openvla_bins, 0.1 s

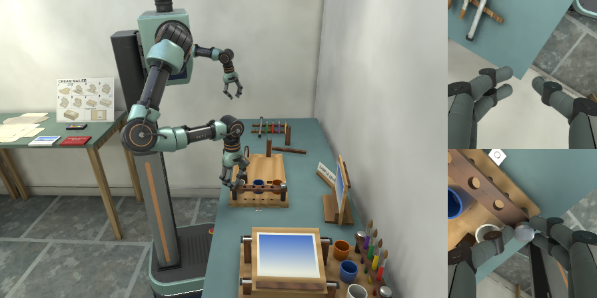R 40 128 1147, 6 87 48, -74 37 -57, 19, tips 0 -18 145, 12 16 146, -12 19 146. L 61 -315 1765, 20 83 52, -91 35 -21, 22, tips 0 20 146, 12 -19 147, -12 -19 146. Base. Camera 767, -6 -88 -48

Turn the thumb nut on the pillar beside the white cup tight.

128 128 128 126 98 112 46 128 128 128 128 128 128 128 128 128 128 128 128 128 128 128 44 128 128 128 128 128 128 128 128 128 128 128 128
